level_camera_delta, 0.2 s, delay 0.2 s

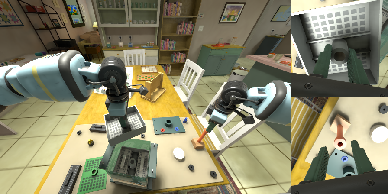R 321 414 287, 0 100 0, -64 0 -77, 40. L -87 321 249, 0 100 0, 4 0 -100, 27. Base. Camera 617, 0 62 78, 100 0 0

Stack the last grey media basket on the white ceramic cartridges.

R500499500 L524531418500564501473 B500500500
